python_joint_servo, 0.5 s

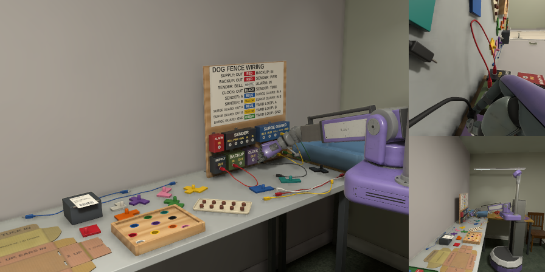R joints 31 75 147 60 -58 -152, 731 -247 60, 73 -20 -65, 24 97 -3, 0, tips 15 38 122, 16 60 122, 7 32 70, -7 29 63, -17 31 56. Torso joints 686. Base. Camera -271 1321 626, 64 -73 -22, -75 -66 -3
arm.servo_j([0.548, 1.314, 0.147, 1.050, -1.020, -2.648])
arm.gripper.move(0.000)
arm.move_thumb(0.015, 0.038, 0.122)
arm.move_index(0.016, 0.060, 0.122)
arm.move_middle(0.007, 0.032, 0.070)
arm.move_ring(-0.007, 0.029, 0.063)
arm.move_little(-0.017, 0.031, 0.056)
torso.move(0.686)
base.move(0.000, 0.000, 0.000)

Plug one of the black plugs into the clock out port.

arm.servo_j([0.544, 1.320, 0.164, 1.047, -1.026, -2.644])
arm.gripper.move(0.001)
arm.move_thumb(0.018, 0.056, 0.114)
arm.move_index(0.018, 0.047, 0.118)
arm.move_ring(-0.008, 0.029, 0.062)
arm.move_little(-0.016, 0.031, 0.057)
base.move(0.000, 0.000, 0.001)
